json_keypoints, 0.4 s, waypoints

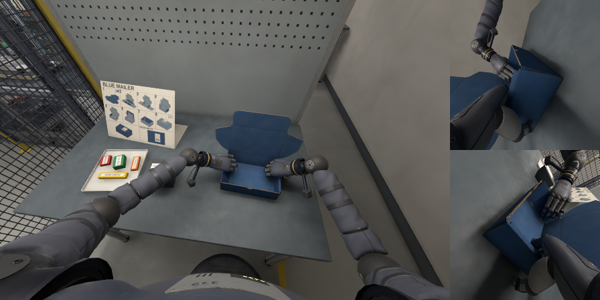R 517 -206 22, 31 -13 -94, 16 98 -8, 52, tips 15 14 125, 19 83 125, 4 79 125, -13 79 121, -27 82 109. L 549 26 33, 54 -24 -81, 23 96 -13, 22, tips 14 -30 123, 21 -68 125, 4 -66 124, -12 -66 122, -27 -68 109. Base. Head 4 51. Camera 120 5 681, 63 5 -77, 8 -100 0
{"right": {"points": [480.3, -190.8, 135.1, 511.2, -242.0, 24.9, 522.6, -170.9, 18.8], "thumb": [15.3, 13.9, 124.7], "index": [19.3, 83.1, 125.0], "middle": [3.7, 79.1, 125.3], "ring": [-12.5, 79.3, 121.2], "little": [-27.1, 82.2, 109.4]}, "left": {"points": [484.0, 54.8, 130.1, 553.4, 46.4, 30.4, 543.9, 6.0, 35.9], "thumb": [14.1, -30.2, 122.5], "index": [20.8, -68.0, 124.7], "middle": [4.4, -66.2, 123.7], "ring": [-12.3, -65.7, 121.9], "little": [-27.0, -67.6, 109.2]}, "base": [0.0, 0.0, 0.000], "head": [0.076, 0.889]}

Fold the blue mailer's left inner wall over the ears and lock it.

{"right": {"points": [482.0, -184.7, 118.9, 509.7, -244.2, 10.1, 522.8, -162.4, 0.7], "index": [26.0, 104.8, 123.4], "ring": [-12.5, 78.9, 121.1], "little": [-27.6, 82.2, 109.3]}, "left": {"points": [488.5, 56.4, 125.9, 554.3, 38.8, 26.4, 548.7, 16.8, 29.3], "thumb": [18.4, -46.2, 118.6], "index": [20.0, -54.8, 121.8], "middle": [4.4, -60.8, 122.9], "ring": [-12.3, -62.2, 121.9], "little": [-27.0, -65.1, 109.2]}, "base": [-0.1, 0.0, 0.000]}
